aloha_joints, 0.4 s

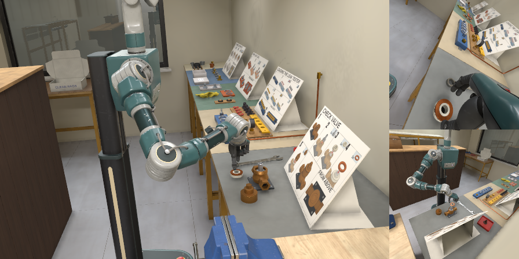R joints 32 45 -49 111 77 -68 -40, 420 -62 61, 0 0 -100, 7 100 0, 60, tips 15 9 125, 24 84 126, 6 84 126, -10 41 65, -21 39 60. Torso joints 752. Base. Camera 434 -1358 684, -12 93 -34, 99 11 -6
[0.565, 0.792, -0.852, 1.943, 1.337, -1.179, -0.704, 0.62, 0.015, 0.009, 0.125, 0.024, 0.084, 0.126, 0.006, 0.084, 0.126, -0.010, 0.041, 0.065, -0.021, 0.039, 0.060, 0.752, 0.000, 0.000, 0.000]

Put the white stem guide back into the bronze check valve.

[0.536, 0.778, -0.867, 1.900, 1.319, -1.144, -0.747, 0.63, 0.015, 0.009, 0.125, 0.024, 0.085, 0.125, 0.007, 0.084, 0.126, -0.010, 0.041, 0.065, -0.022, 0.039, 0.059, 0.752, 0.000, 0.000, 0.000]
